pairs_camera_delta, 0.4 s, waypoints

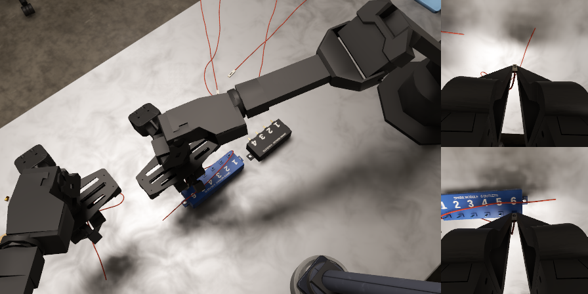R -65 67 799, 2 45 90, -76 59 -28, 5. L -217 137 722, 3 45 89, -75 60 -28, 5. Camera 799, 0 -43 -90

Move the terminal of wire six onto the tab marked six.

R: position x=+0 y=+1 z=+2 grip=-5 | L: position x=+0 y=+0 z=+0 grip=-5
